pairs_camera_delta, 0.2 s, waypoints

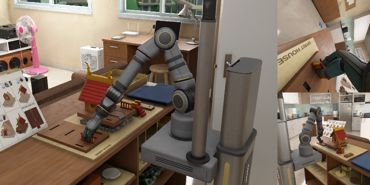R -215 193 1394, -35 77 53, -54 30 -79, 0, tips 13 31 104, 20 43 105, 5 45 104. Base. Camera 728, 0 -93 -36

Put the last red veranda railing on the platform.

position x=+1 y=-37 z=-12 rotation rx=+0.0 ry=-0.3 rz=+0.7 grip=+1 thumb thumb_x=-1 thumb_y=+7 thumb_z=-2 index index_x=-2 index_y=-5 index_z=-3 middle middle_x=+0 middle_y=-2 middle_z=-1 | base forward=+0 left=+0 turn_left=+0.0
